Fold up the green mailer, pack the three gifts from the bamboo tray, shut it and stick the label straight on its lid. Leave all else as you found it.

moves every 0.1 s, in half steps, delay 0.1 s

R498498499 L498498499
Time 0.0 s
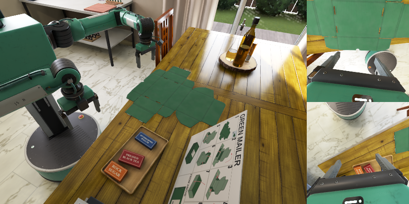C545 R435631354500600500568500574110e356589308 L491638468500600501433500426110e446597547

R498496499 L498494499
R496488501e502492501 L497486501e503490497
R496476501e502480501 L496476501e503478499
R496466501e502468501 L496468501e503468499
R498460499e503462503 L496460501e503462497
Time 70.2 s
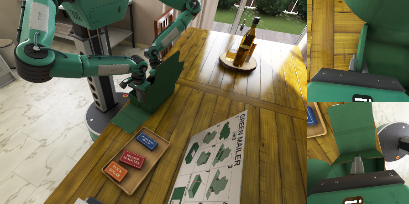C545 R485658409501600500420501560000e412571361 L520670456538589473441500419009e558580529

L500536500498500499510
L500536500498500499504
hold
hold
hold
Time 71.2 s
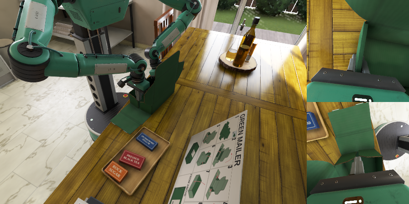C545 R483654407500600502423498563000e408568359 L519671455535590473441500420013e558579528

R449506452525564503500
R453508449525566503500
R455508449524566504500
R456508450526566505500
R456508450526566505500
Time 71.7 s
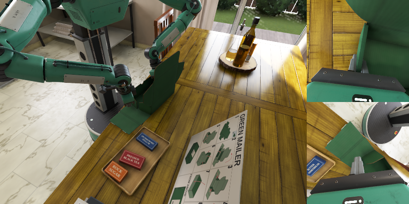C545 R471654393504597523469480593000e385567357 L520670455537589473441500420009e558579528

R457508448524566504500
R457508448524564504500e433486508
R457508448525564503500
R460508447525566503500
R463508450522562504500
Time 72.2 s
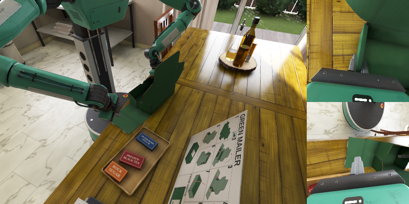C545 R459656379520590538528458586000e365564360 L520670455537589473440500420009e558579528

R477504468514538503500
R493500491
hold
hold
hold
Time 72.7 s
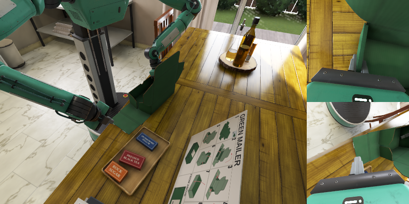C545 R454657372530586540552450569000e357563362 L520670455537589473440500420009e558579528

hold
hold
R501498504
hold
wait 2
R500526506506502494500 L502502501490500503500
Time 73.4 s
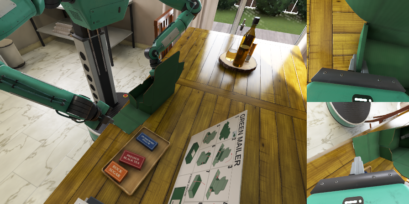C545 R454657372530586540552450569000e357563362 L520670455537589473440500420009e558579528

R499552508514502490500 L502500501483500506500
R498564510517502489500 L502500501485500505500
R504558512516502487500 L502502501
R513536522512502490500 L502502501
R522512533509500493500e519518501 L502502501499500497500
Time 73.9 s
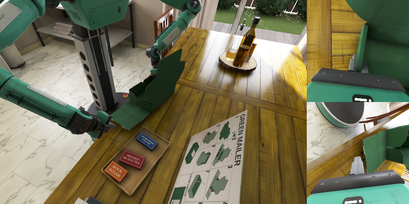C545 R454671374538578550547437561000e360571363 L520670455532589467440492420009e559579533

R518498526 L502502501505498493500
L500502500510498489510
L499502497508500490504e493500468
hold
hold
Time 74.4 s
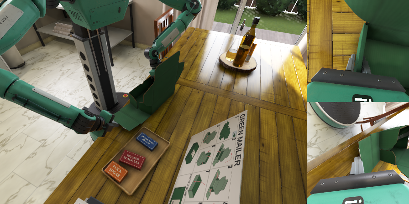C545 R457671378540575552546434560000e362574363 L520670454537589473440500420013e558579528

R501492504 L501504503
R508468514 L501512503
R515440523500500500520 L501518503
R521428529497500503500 L501518503
R523428532494500506540
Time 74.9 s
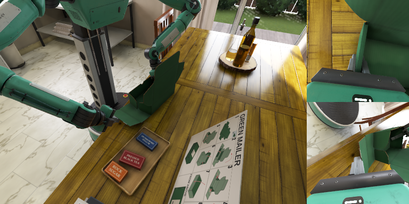C545 R459663381540576552546434560010e361571363 L519671454536589473440500420013e558579528

R527436537491500507523
R530444541491500507526
R535454545494500504500
R539464550e531494490
R546472561e542500490
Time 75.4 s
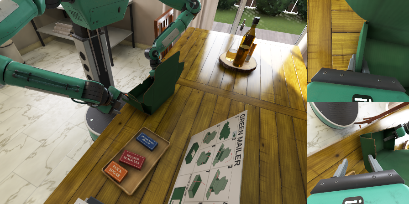C545 R467648391536581547549441564066e362565360 L519671454535590473440500420013e558579528

R551480570500500500503
R552500572
R550520567
R545536557497500497500
R538544548491500495500
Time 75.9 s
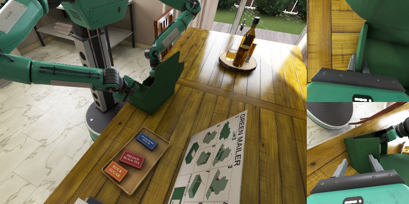C545 R480648408536581547549441564069e376569359 L519671454535590473440500420013e558579528

R527548531475500497500
R519544518459502502497
R514540507445506504500
R513538498437510503492
R512540491435514502500e566550524
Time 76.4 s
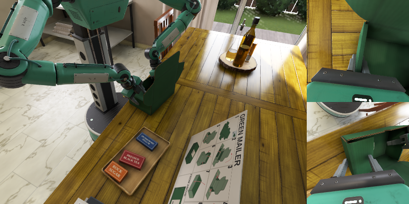C545 R486660414537592517551465579060e390576360 L519671454535590473440500420013e558579528

R511544487435518502493e573558533 L504516501
R506538479441520504500e571552534
R502532477452520508500
R498516482470514506500
hold
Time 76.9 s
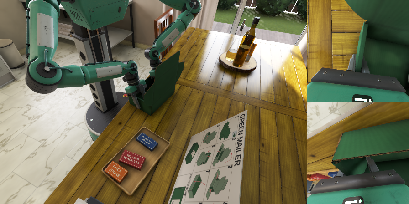C545 R488669410531588465564508576053e407589368 L519671454535590473440500420013e558579528

R497502497497502501500
hold
hold
R494498494500500500484
R490498488500500500462
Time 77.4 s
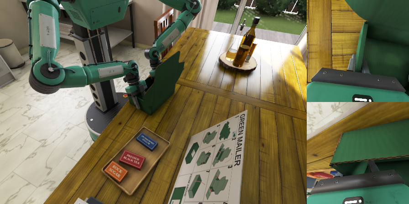C545 R488669409530588462565510575051e409590369 L519671454535590473440500420013e558579528

R489498490
R490502492499500502490
R496502499504496499492
R499502502514492492500
R499502502511494493500
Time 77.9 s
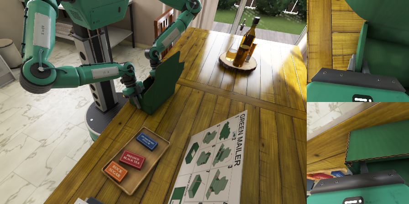C545 R486669407535588468562503578011e403588367 L519671455535590473440500420013e558579528

R498500499503498499496
R499500497499500502500
hold
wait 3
R500520500
R499538502e510512508
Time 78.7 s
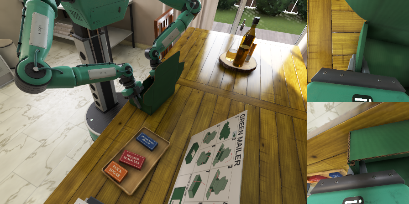C545 R486669407538588471561500579009e400588366 L519671454535590473440500420013e558579528

R499542502
R500542500502500501510
R500540500502500501504
hold
hold
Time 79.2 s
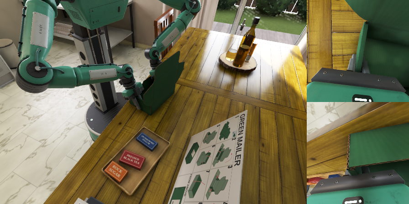C545 R485671408536589473561500580014e401588366 L519671454535590473440500420013e558579528

hold
hold
hold
R505504493 L501504496496500494500
R503488492494502494511 L503494492496502494487
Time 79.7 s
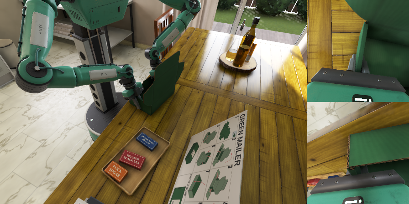C545 R485671408535590474560499580014e401587366 L519671454535590473440500420013e558579528

R505486493494502494500 L503494491
L499496496
hold
R497490501
R497452501
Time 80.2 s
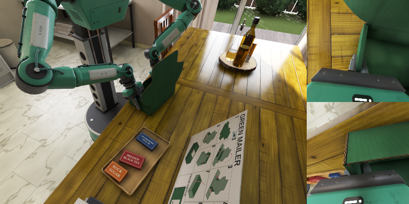C545 R486669407537588471561500579025e400588366 L520670453537589472439500421009e558579528

R500410500500500500506e499458480 L503496499
R499390502e502446477 L514478492e506480496
R503396497500500500506e503450480 L530462483500498500500e512466496
R530432483500498500500e515464488 L551470470500496500500e511468498
R555472467500496500507e527478495 L568488459498496499500e506478496
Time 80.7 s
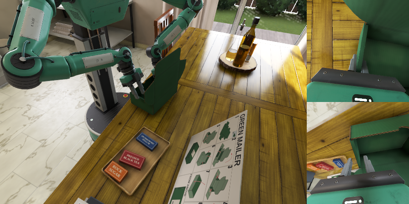C545 R487646406538588472561499579037e399577361 L524665450538588472440500420009e559575527

R568490459500496500500e534484500 L577498453497496501500e503482492
R571492458500496500507e536486500 L571498456497494501500e502486490
R570490460500496500500e537488503 L544496473
R563490461498496499500e535490504
R538492478
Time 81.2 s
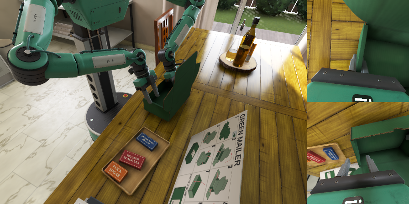C545 R505643395538589473558500581051e407572361 L540665440538588473443500418009e560570525

R513496494
hold
hold
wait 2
R497500501 L501500503
hold
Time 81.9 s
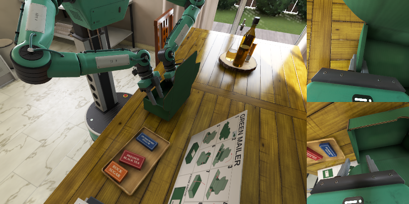C545 R509642393539588473558500582051e410572361 L540665441539588473443500418009e560570525

R497500501
hold
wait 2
B502496502
B509486508
B518473515
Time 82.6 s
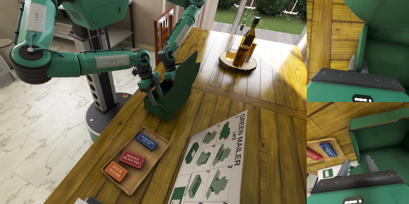C545 R509642392539588473557500582051e410572360 L541665440539588473444499417009e560570525

B524463521
B527459523
L496498499 B525462521
B519471516
B509485509
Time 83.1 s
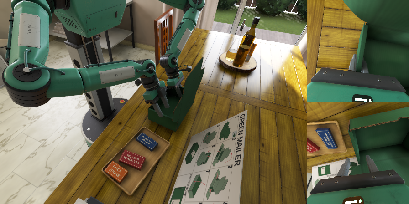C545 R516643375541588476551500586051e419572339 L544665426541588477450500413009e557570514

hold
R498494510
hold
hold
hold
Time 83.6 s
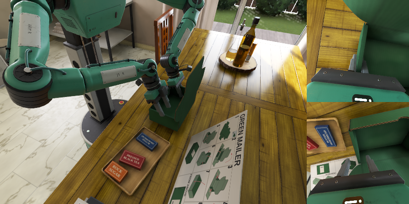C545 R517642375541588476550500587051e421572335 L544665426541588476451499413009e556570512

hold
hold
hold
hold
R482494498507500511505 L501512503
